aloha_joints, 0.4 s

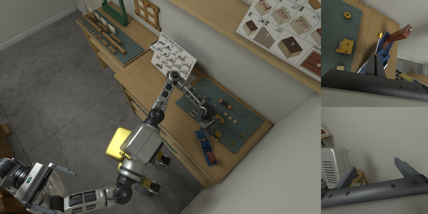R joints 58 145 47 71 -38 115 -158, -39 -273 683, 97 6 -24, 8 -99 7, 110. L joints 69 93 -86 119 -73 41 -10, 389 315 88, 38 -49 -78, -45 -84 30, 3. Torso joints 437. Base. Camera 314 -164 1321, -23 41 -88, 93 37 -7
[1.211, 1.631, -1.509, 2.071, -1.281, 0.724, -0.176, 0.03, 1.021, 2.536, 0.828, 1.231, -0.661, 2.011, -2.763, 1.00, 0.437, 0.000, 0.000, 0.000]

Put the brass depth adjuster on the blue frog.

[1.170, 1.667, -1.556, 2.175, -1.262, 0.549, -0.676, 0.00, 1.020, 2.535, 0.828, 1.232, -0.661, 2.010, -2.763, 1.00, 0.437, 0.000, 0.000, 0.000]
